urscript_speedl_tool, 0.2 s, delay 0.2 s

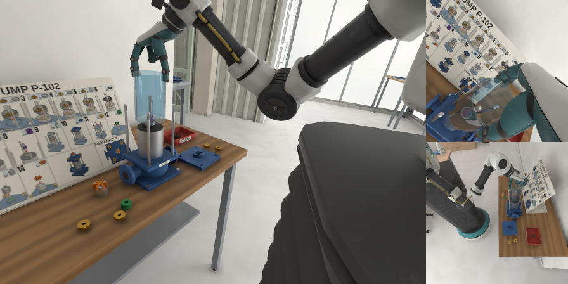R -160 116 658, 0 100 0, -91 0 40, 81, tips 15 0 125, 24 95 126, 6 95 126, -10 43 56, -22 41 51. Base. Camera 435, 4 42 91, 99 -10 0

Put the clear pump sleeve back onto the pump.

speedl(in_tool([0.001, 0.004, 0.048, -0.01, -0.05, 0.00]), a=5)
rq_move(80)
set_thumb([0.000, 0.000, 0.000])
set_index([0.000, 0.000, 0.000])
set_middle([0.000, 0.000, 0.000])
set_ring([0.000, 0.000, 0.000])
set_little([0.000, 0.000, 0.000])
set_base([0.000, 0.000, 0.00])
